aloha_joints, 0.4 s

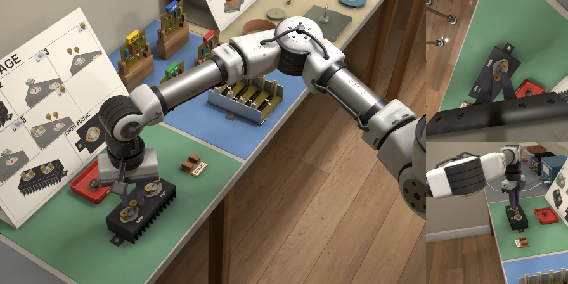R joints 13 103 -98 91 -77 82 112, 708 294 72, 0 0 -100, 58 81 0, 20. Torso joints 602. Base. Camera 78 721 984, 49 -51 -71, -72 -70 1
[0.229, 1.795, -1.705, 1.593, -1.347, 1.432, 1.952, 0.19, 0.602, 0.000, 0.000, 0.000]

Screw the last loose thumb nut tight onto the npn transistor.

[0.231, 1.749, -1.658, 1.586, -1.389, 1.484, 0.981, 0.19, 0.602, 0.000, 0.000, 0.000]
